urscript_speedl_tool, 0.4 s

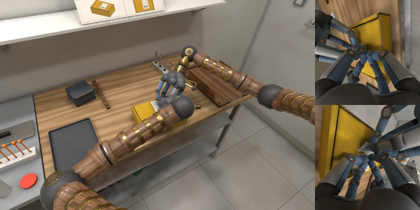R 43 660 651, -45 70 -55, -86 -50 6, 5, tips 0 -10 177, 14 1 179, 1 14 179, -12 2 177. L 64 654 598, -11 76 64, 79 45 -40, 1, tips 0 9 178, 11 -2 177, 0 -12 177, -11 -1 179. Base. Camera 1607, 2 72 70, 100 -3 0

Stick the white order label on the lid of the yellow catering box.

speedl(in_tool([0.000, 0.001, 0.002, 0.00, 0.00, 0.00]), a=5) # right
rq_move(240) # right
set_thumb([0.000, -0.005, 0.001]) # right
set_index([0.000, 0.000, 0.000]) # right
set_middle([0.000, 0.000, 0.000]) # right
set_ring([-0.005, -0.004, 0.004]) # right
speedl(in_tool([-0.001, -0.001, 0.000, 0.00, 0.00, 0.00]), a=5) # left
rq_move(255) # left
set_thumb([0.000, 0.024, 0.012]) # left
set_index([0.030, -0.002, 0.019]) # left
set_middle([-0.001, -0.030, 0.018]) # left
set_ring([-0.038, -0.003, 0.023]) # left
set_base([0.000, 0.000, 0.000])
